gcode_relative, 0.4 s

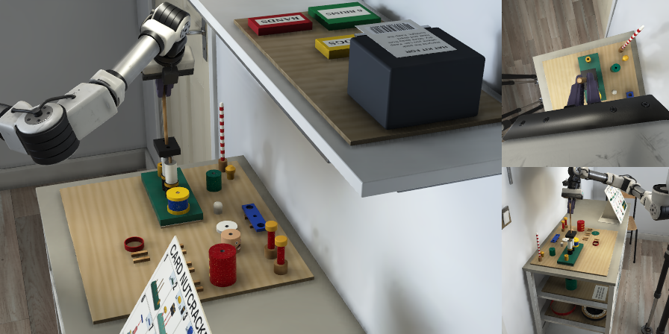R 720 9 299, 1 49 -87, 100 -2 0, 7. Base. Camera 351 -1685 1044, 28 83 -48, 95 -32 -1

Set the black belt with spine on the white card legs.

G91 G1 X1.7 Y0.5 Z-8.8 A0.0 B0.0 C0.0 S7.3
